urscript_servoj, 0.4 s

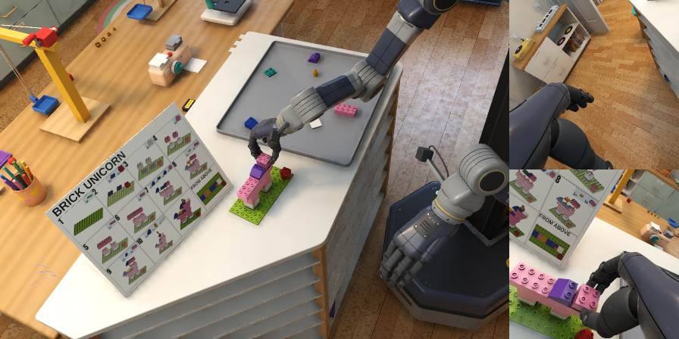R joints 17 36 -35 84 -16 -98 79, 578 -247 117, 16 7 -98, 43 -90 1, 26, tips 15 27 124, 24 68 125, 6 69 125, -10 42 56, -22 42 51. L joints 46 52 -52 108 35 -98 26, 516 232 235, 0 0 -100, -100 0 0, 96, tips 15 12 123, 21 -106 124, 4 -106 125, -13 -107 122, -28 -104 102. Torso joints 573. Base. Camera 909 553 1139, -22 -59 -78, -86 49 -14
servoj([0.2947, 0.6302, -0.6046, 1.4709, -0.2750, -1.7172, 1.3740]) # right
rq_move(185) # right
set_thumb([0.015, 0.027, 0.124]) # right
set_index([0.024, 0.068, 0.125]) # right
set_middle([0.006, 0.069, 0.125]) # right
set_ring([-0.010, 0.042, 0.056]) # right
set_little([-0.022, 0.042, 0.051]) # right
servoj([0.8011, 0.9135, -0.9055, 1.8779, 0.6048, -1.7156, 0.4561]) # left
rq_move(0) # left
set_thumb([0.015, 0.012, 0.123]) # left
set_index([0.021, -0.106, 0.124]) # left
set_middle([0.004, -0.106, 0.125]) # left
set_ring([-0.013, -0.107, 0.122]) # left
set_little([-0.028, -0.104, 0.102]) # left
set_torso([0.573])
set_base([0.000, 0.000, 0.0000])

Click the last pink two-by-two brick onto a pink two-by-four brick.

servoj([0.2974, 0.6312, -0.6037, 1.4632, -0.2702, -1.7052, 1.3678]) # right
rq_move(225) # right
set_thumb([0.017, 0.048, 0.118]) # right
set_index([0.023, 0.057, 0.122]) # right
set_middle([0.005, 0.059, 0.122]) # right
set_ring([-0.011, 0.042, 0.056]) # right
set_little([-0.021, 0.041, 0.052]) # right
set_base([0.000, 0.000, 0.0003])
